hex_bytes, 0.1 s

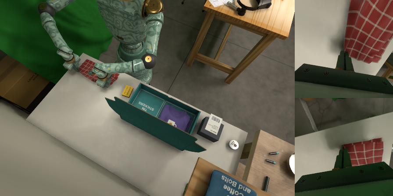R -491 1059 671, 0 100 0, 48 0 88, 2. L -260 1057 544, 0 100 0, 47 0 88, 2. Base. Camera 1864, 2 92 39, 100 -2 0

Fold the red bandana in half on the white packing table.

7FD7A9810800800800FFF8027AF81B800800800FFF800800800
